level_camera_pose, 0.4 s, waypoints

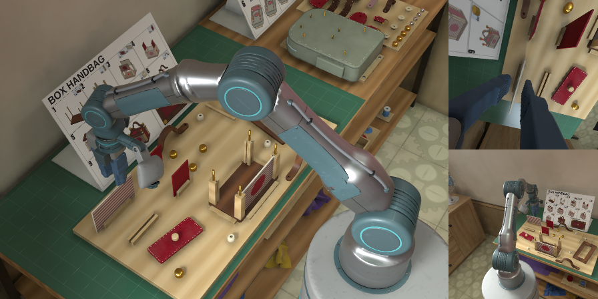R -257 1257 974, 1 100 0, 82 -1 -58, 24. Camera 1404, 0 76 65, 100 0 0
R436814493501600500582499442024

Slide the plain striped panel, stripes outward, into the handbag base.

R434829494500600500582500443024
